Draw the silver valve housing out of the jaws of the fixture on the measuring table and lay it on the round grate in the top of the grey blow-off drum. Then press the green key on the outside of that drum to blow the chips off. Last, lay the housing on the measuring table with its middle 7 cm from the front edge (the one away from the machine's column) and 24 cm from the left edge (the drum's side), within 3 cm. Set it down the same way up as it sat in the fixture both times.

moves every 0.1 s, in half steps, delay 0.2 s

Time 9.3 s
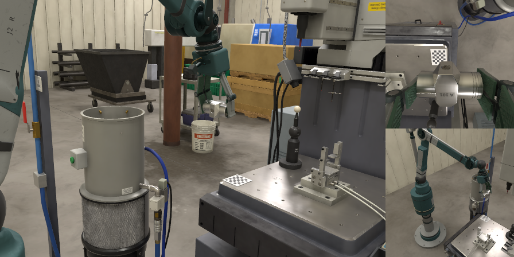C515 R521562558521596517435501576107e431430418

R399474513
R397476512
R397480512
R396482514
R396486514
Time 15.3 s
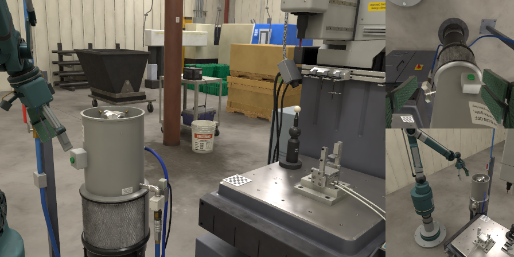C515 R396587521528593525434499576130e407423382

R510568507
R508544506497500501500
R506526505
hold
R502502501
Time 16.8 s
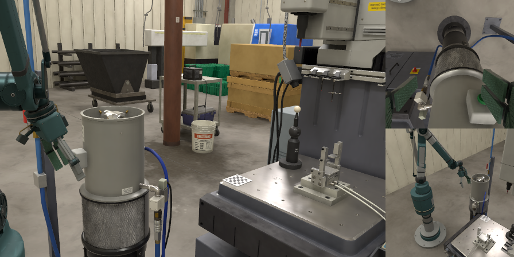C515 R403610527528593524434500575129e402426410

R508500506
hold
R506500505
hold
R504500505
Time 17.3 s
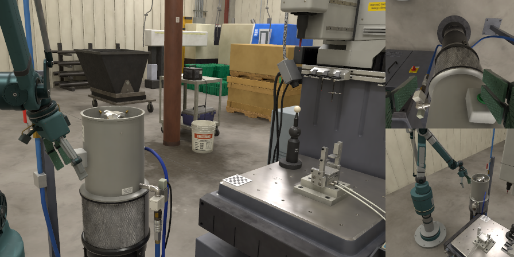C515 R404610528527593525432500574130e402426410

R496496495
R483490485
R472470476
R470448475
R482424482499502502500
R494408495498502504500
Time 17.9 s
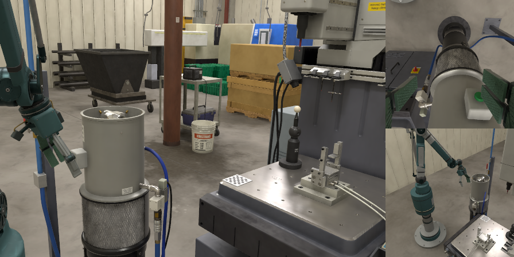C515 R400605525529593525434500575130e402425405

R499402497498500504500
R500400500
R503400504499500502500
R507402508499500502500
R518408525501500503500
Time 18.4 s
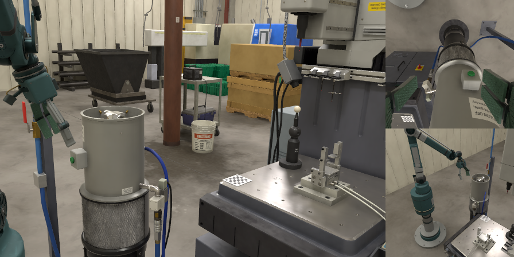C515 R398578523526594522435500576130e408423379

R532420543501500503500
R545444562499500502500
R554466573497500501500
R559486582
R559498585500500500500
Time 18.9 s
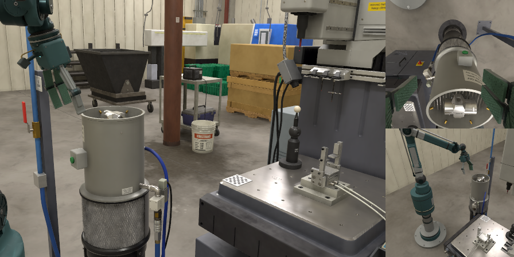C515 R406557534523595520435500576130e409423372

R560502583499500502500
R559504582
R548504568502500501500
R539502554
R528502537
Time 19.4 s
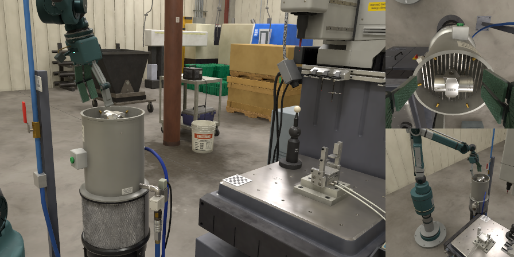C515 R422557557520597516435500576130e408424394

R515502523501498498500
R506500510
R503500504
hold
hold
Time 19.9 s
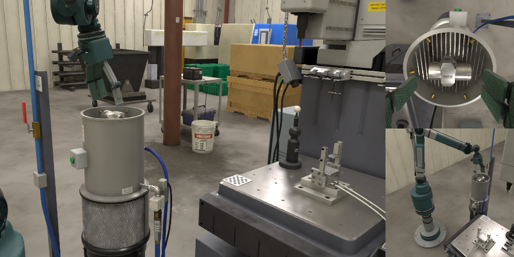C515 R427557564519597516434500575130e408425404

R502514501
R506530505
R511548510
R512558511
R512558511
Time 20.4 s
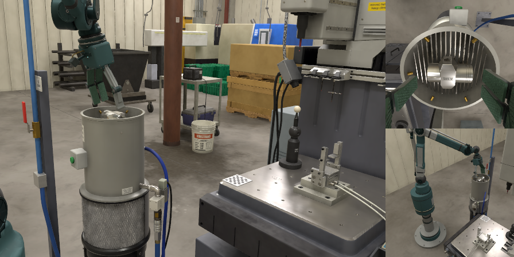C515 R428562565520597517434500575130e409425405

R511552510
R506538505
R504522505
R502510501
hold
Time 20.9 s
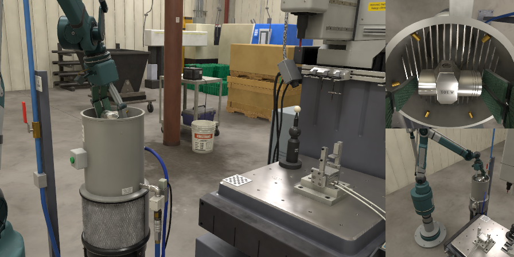C515 R431576567520597517434500575130e409427415

hold
R500498500500500500460
R500500500500500500460
R500500500500500500460
hold
R500500500500500500460
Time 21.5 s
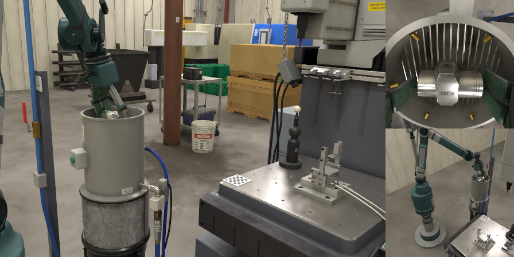C515 R431577567520597517434500575130e410427416

R500500500500500500490
R500500500500500500490
R500500500500500500490
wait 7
R500484500
R500464500
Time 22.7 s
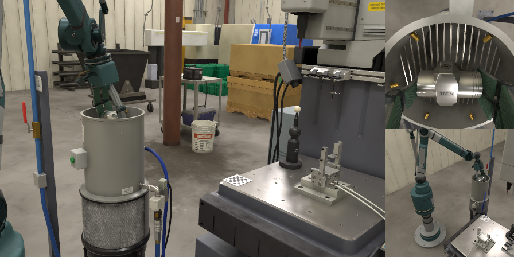C515 R431577568519597517434500575107e410427416

R501440498
R503426499
R511424497
R519434494
R521456495
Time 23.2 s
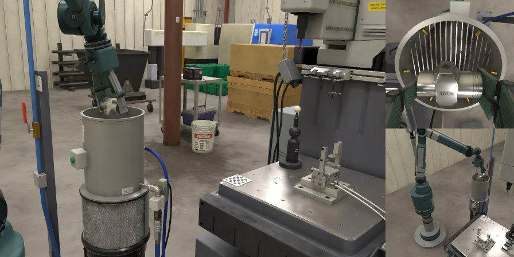C515 R432562567519597516434500575107e409426410

R516474495
R508488497
R501496498
hold
hold
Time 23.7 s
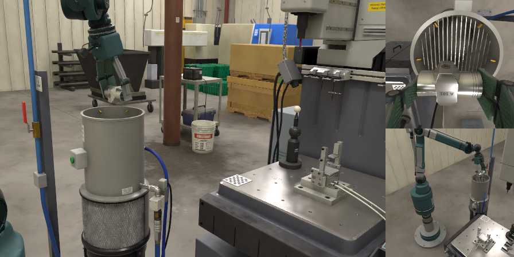C515 R435553566519597517434500575107e410425404

R514498494
R532498490
R555496481
R574494475
R590494470
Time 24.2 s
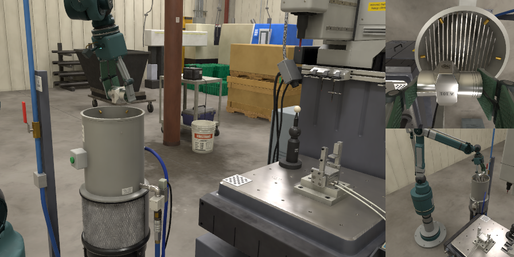C515 R440553565519597517434500575107e410425403

R597494469
R602496469
R600502468
R601510467
R601514467
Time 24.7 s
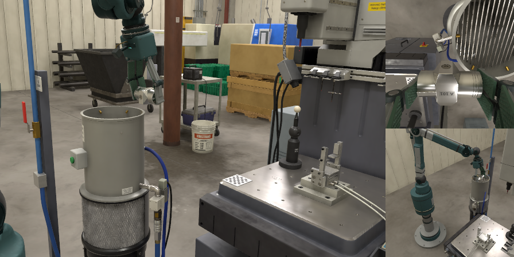C515 R467552556518597517434499575107e413424399

R600522468
R597528469
R594536470
R592542471
R592544471
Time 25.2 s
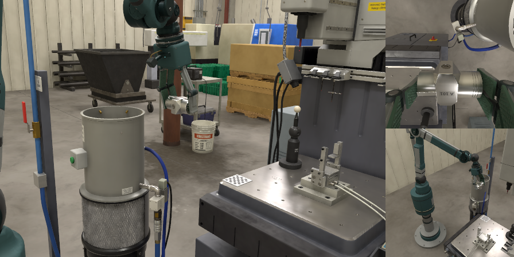C515 R494559547518597518434499575107e417425400

R592546471
R589546472
R589546472
R590546470
R592546471
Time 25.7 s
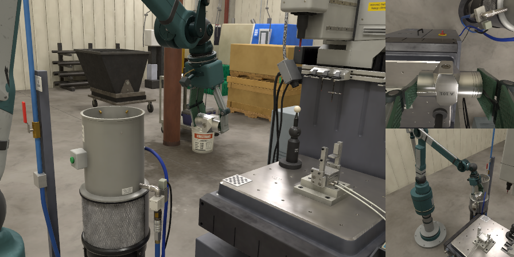C515 R520572539518597518434499575107e426427408

R589546472
R590546470
R590546470
R591546473
R589546472
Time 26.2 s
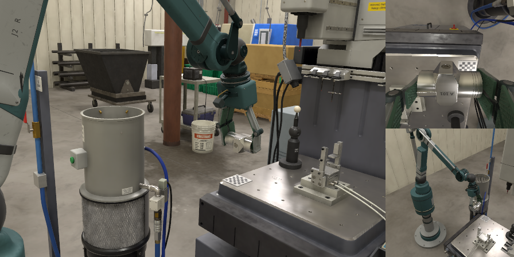C515 R545586531518597518434499575107e439431416

R589546472
R584550474
R573556477
R557562482
R542566488
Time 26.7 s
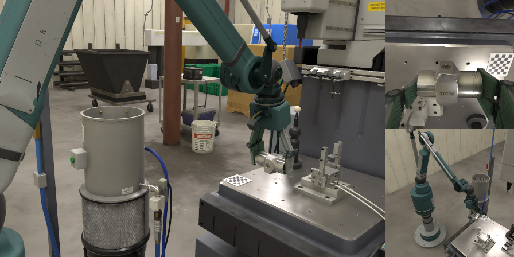C515 R569600523518597518434499575107e456438423

R524566492
R513562496
R505548498
R503534499
R501522498
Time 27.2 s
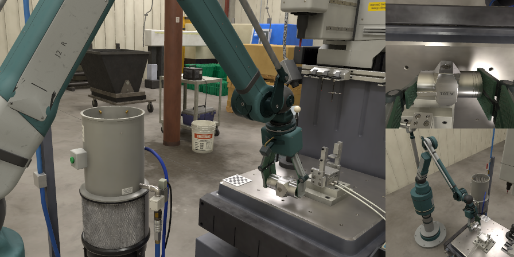C515 R578618521520596517434500575107e470446430

R500514500
R498506499
hold
R500502500
hold
R500498500
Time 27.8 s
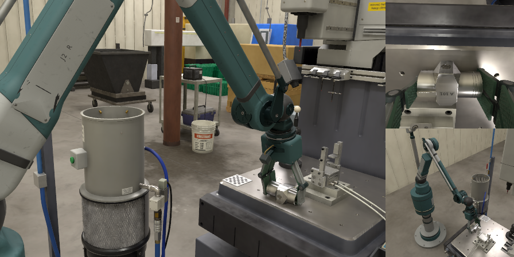C515 R578623520520597517434500575107e473449433

hold
hold
hold
R500500500500500500522
hold
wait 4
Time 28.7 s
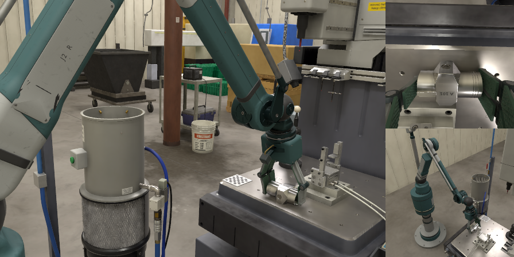C515 R578623520520597517434500575122e473449433

hold
R498490499
R496476495
R489456490
R486438488
R484422487
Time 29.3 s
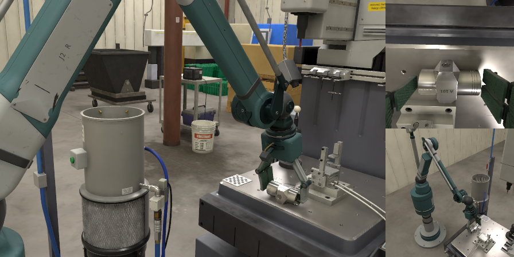C515 R578620520519597517434500575130e471448432

R482414486
R483420485
R486434488
R492454494
R496472495
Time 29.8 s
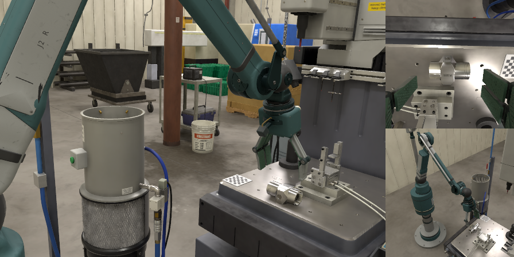C515 R573599516519597517434500575130e459438421

R499488497
R498496499
hold
hold
hold
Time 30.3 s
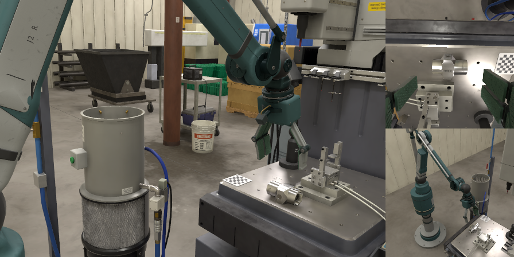C515 R572592515519597517434500575130e454435417

hold
hold
hold
hold
hold
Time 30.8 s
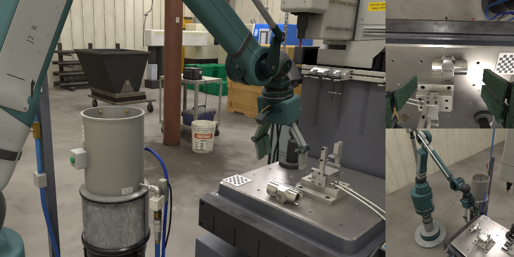C515 R572592515520597517434500575130e454435417

hold
hold
